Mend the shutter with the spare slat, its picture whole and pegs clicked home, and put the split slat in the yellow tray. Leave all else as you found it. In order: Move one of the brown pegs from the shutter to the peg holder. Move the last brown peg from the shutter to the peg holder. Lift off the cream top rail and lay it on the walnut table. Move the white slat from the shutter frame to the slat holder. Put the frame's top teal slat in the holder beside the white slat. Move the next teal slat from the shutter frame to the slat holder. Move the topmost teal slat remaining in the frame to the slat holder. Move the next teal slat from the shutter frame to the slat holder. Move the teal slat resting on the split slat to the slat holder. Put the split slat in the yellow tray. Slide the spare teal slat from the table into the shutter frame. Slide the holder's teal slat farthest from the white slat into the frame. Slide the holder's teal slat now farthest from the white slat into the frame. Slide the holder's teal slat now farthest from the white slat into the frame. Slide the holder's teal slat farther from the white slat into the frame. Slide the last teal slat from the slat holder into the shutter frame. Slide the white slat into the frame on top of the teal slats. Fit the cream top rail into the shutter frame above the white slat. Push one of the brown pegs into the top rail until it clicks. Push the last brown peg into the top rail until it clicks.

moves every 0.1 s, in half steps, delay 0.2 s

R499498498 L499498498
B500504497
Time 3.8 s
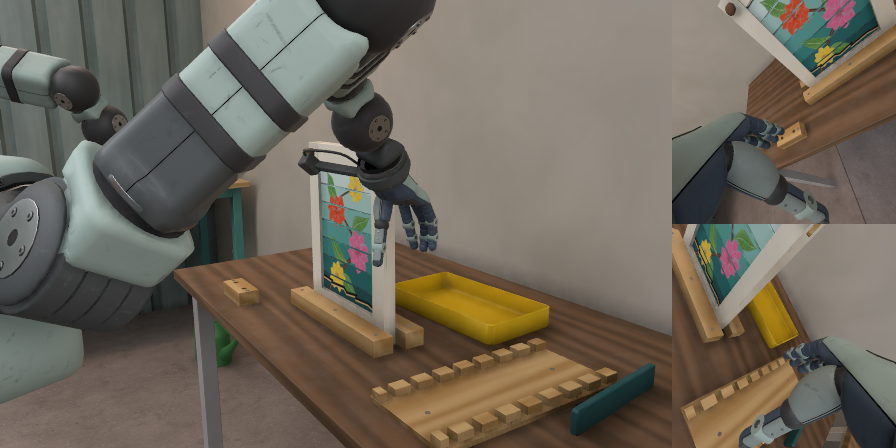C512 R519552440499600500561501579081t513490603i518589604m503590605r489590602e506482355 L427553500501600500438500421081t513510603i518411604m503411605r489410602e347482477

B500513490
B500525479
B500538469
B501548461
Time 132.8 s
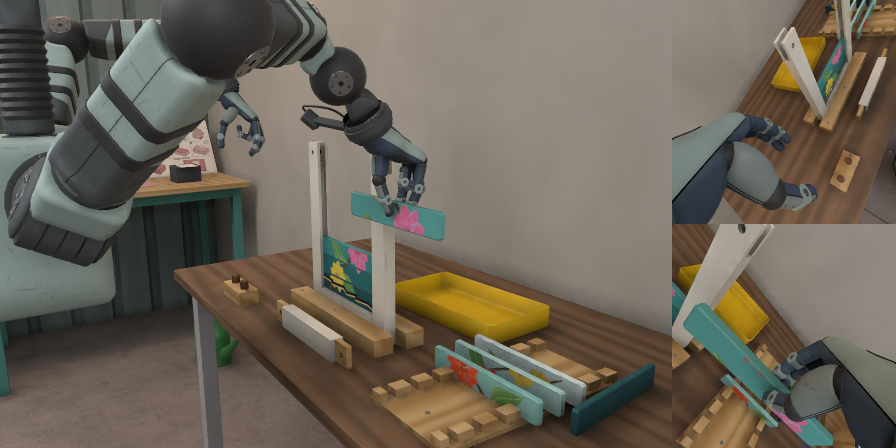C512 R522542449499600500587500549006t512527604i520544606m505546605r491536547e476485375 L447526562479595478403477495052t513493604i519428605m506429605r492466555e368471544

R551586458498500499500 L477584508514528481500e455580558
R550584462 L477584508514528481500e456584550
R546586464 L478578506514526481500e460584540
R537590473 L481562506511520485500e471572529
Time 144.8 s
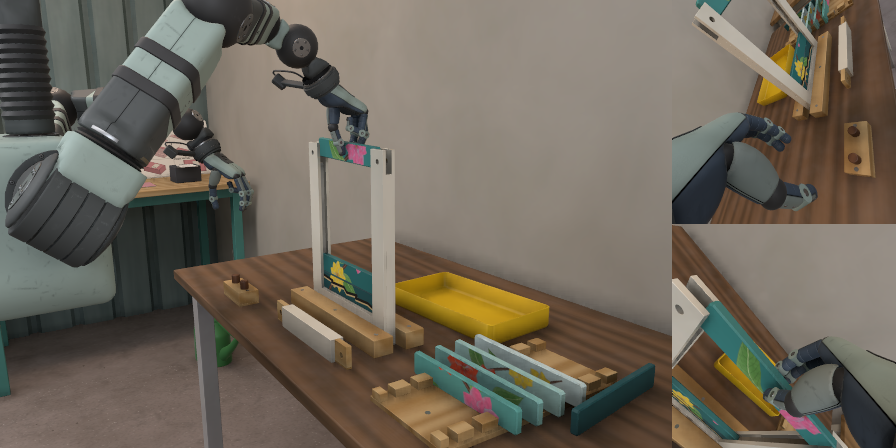C512 R504522515500600500587500550006t512530604i520548605m505548605r491536548e462473438 L440556567500600499404500526052t513493604i519428605m506429605r492466555e350503565

R547474416
R556494400
R556500397
R552500402
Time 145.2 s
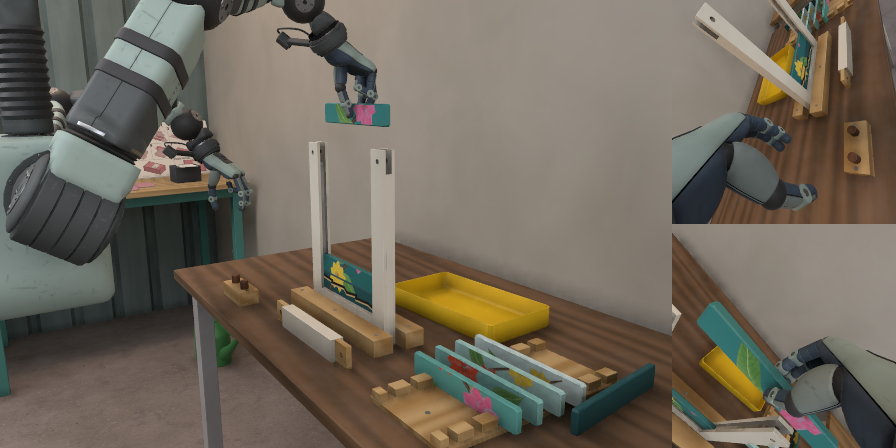C512 R509508505501600500587500550006t513530605i520548605m505548605r491536547e460469432 L440557567500600499404500526052t513493604i519428605m506429605r492466555e350503565

R551500403499500502500e530508428
R551500403e528512431
R553502400
R552504399
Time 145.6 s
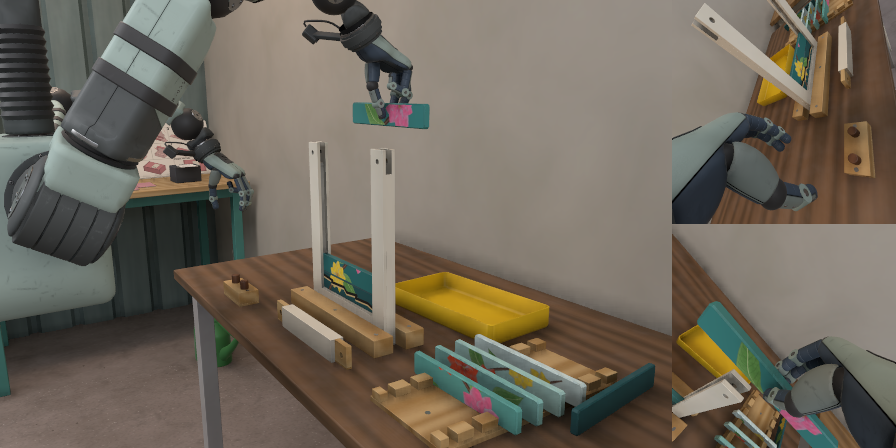C512 R521508485500600500587500550006t512530605i520548605m505548605r491536547e467468414 L440556567500600499404500527052t513493604i519428605m506429605r492466555e350503565

R548510401
R541526404
R535544409
R524566421
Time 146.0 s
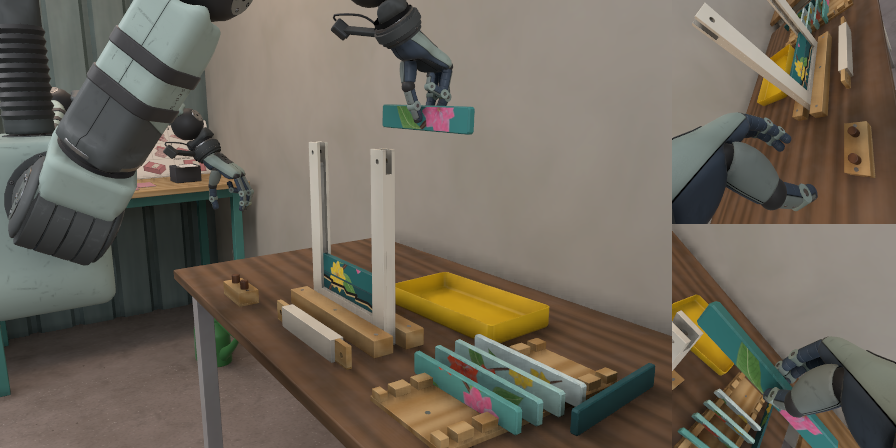C512 R533509464500600500587500550006t513530605i520548605m505548605r491536547e471471399 L440556567500600499404500527052t513493604i519428605m506429605r492466555e350503565

R510582433
R498594449e520554433
R490600460e519556440
R485604467e516556447
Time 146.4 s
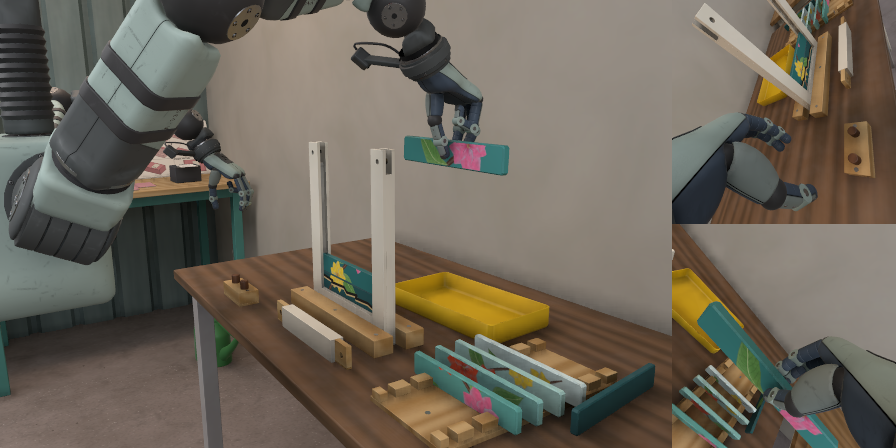C512 R538522447500600500587500550006t512530604i520548605m505548605r491536547e474479383 L440556567500600499404500526052t513493604i519428605m506429605r492466555e350503565

R484604468
R485604467
R485602467
R485604469
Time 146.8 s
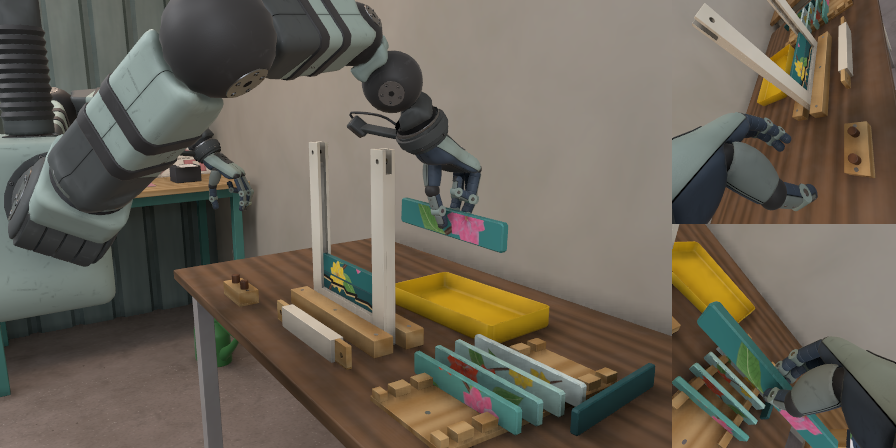C512 R536544439500600500587500550006t513530604i520548605m505548605r491536547e477491370 L440556567500600499404500526052t513493604i519428605m506429605r492466555e350503565

R486604472
R491602478
R495598486
R498578493
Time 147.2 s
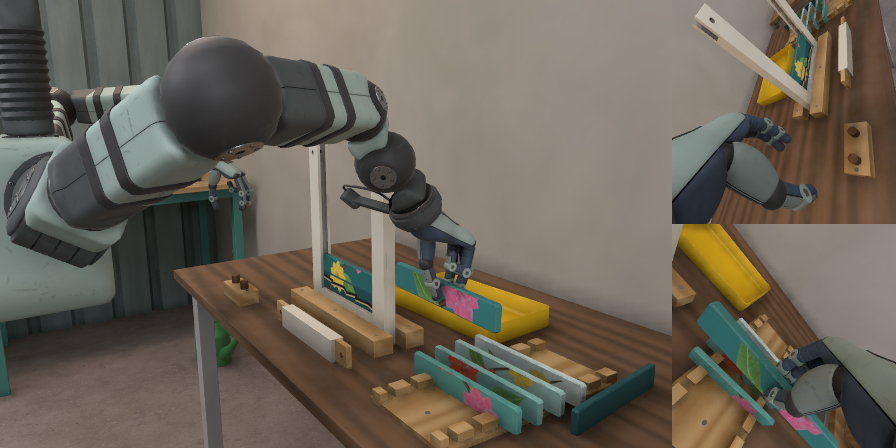C512 R533567433500600500587500550006t513530604i520548605m505548605r491536547e478503362 L440556567500600500404500526052t513493604i519428605m506429605r492466555e350503565

R500554497
R500526500
hold
hold
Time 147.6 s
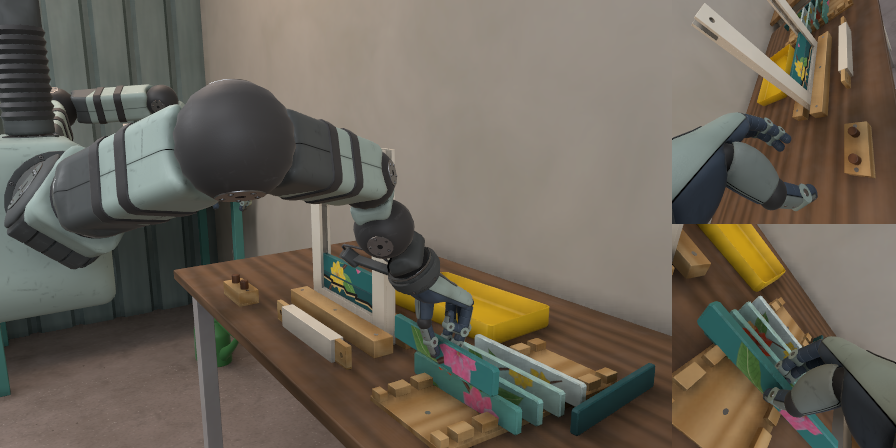C512 R533584431500600500587500550006t513530604i520548605m505548605r491536547e481509362 L440556567500600500404500526052t513493604i519428605m506429605r492466555e350503565

hold
R497512498498500499500
R496526499500498497500t500510497i499494498
R496534499500498497500e507520500
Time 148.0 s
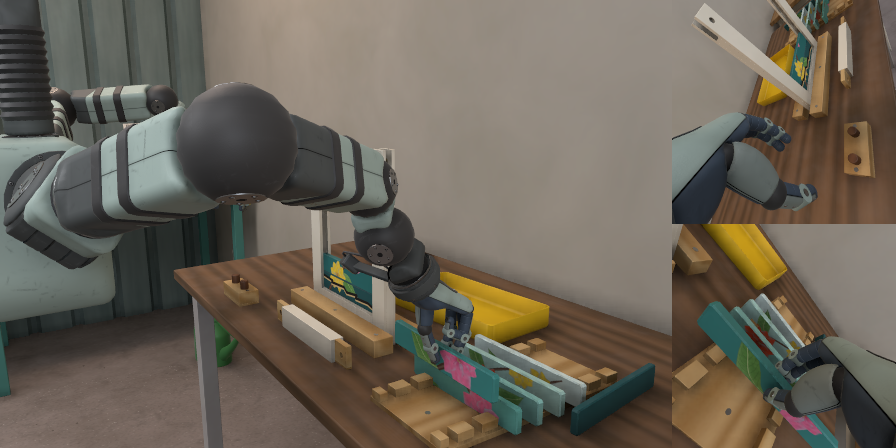C512 R533585431500600500587500550006t513530604i520548605m505548605r491536547e481510362 L440556567500600500404500526052t513493604i519428605m506429605r492466555e350503565

R497534498500498497500
R498530499
R497526500500500497500
R498514499
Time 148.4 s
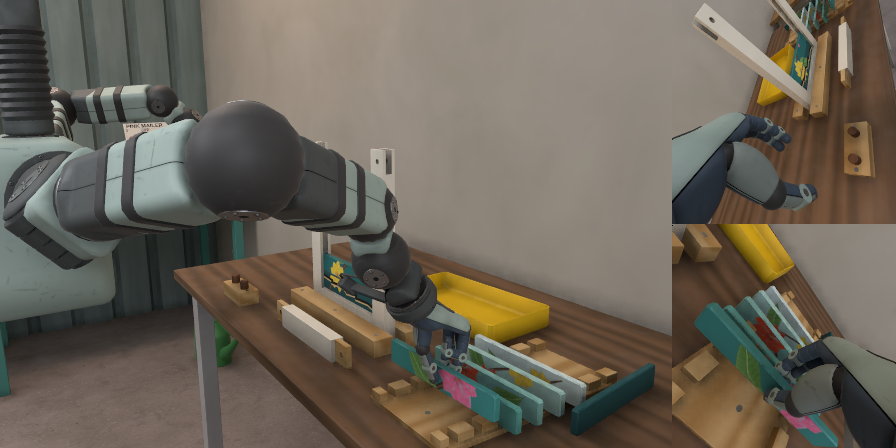C512 R532593431502600499586499551006t512530605i520548605m505548605r491536547e482513362 L440556567500600500404500526052t513493604i519428605m506429605r492466555e350503565

R497504498
hold
hold
R500498500500502500500
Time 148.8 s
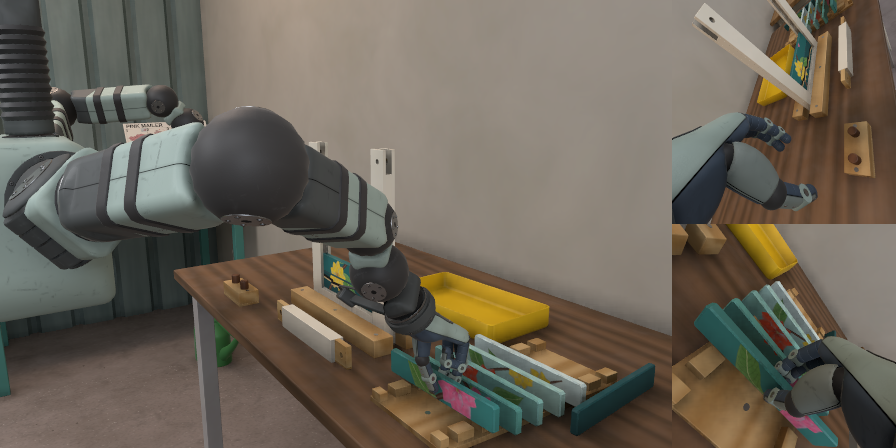C512 R532595431503600499586498551006t512530605i520548605m505548605r491536547e483514362 L440556567500600500404500526052t513493604i519428605m506429605r492466555e350503565

R502498501500504500500
R500498503500506500500
hold
R497500500500502500500
